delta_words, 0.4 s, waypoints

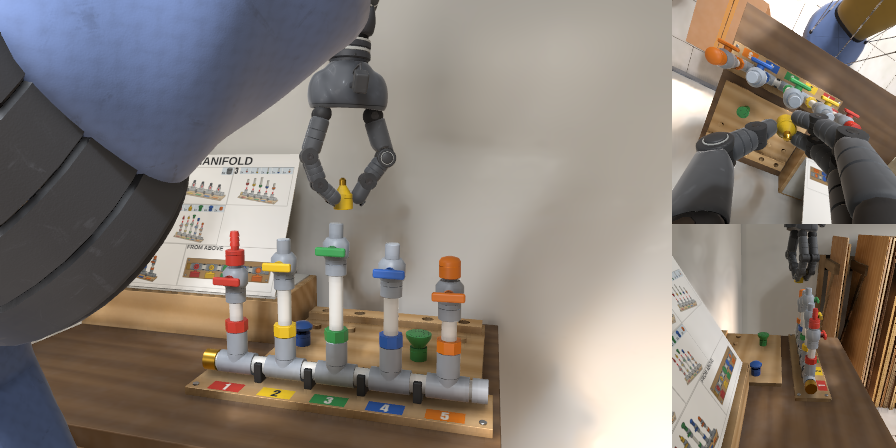R 13 53 739, -3 100 -2, -99 -3 -13, 16, tips 0 -20 176, 15 18 178, -15 19 178. Camera 1168, 0 14 99, 100 1 0

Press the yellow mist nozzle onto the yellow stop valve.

R left 84 down 14 near 7 ccw 2 tipleft 1 close 15t500516494i500488496m500487495
